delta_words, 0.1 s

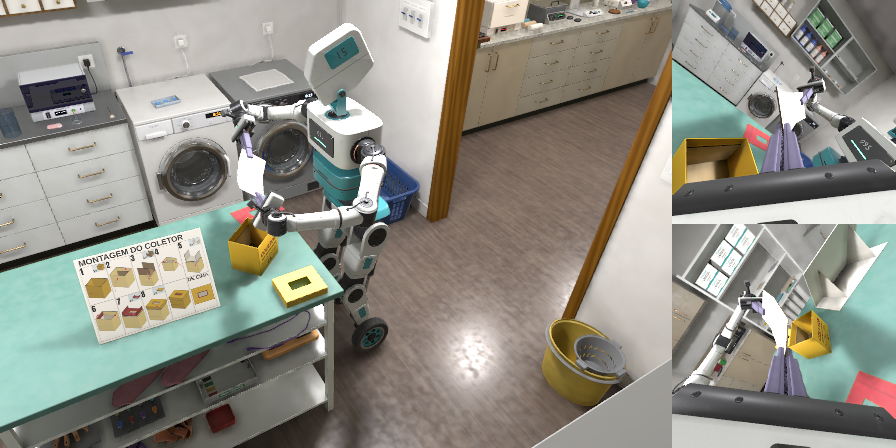R -343 1034 1780, 26 38 -89, -57 80 18, 2. L -274 1038 1504, -36 20 91, 51 -77 38, 2. Base. Camera 1348, 0 61 79, 100 -1 0

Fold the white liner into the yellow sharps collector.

R right 7 down 2 near 12 tipaway 7 cw 6 tipright 2 close 2 L left 3 up 2 near 6 tipnear 6 ccw 2 tipright 3 close 1 B500500500
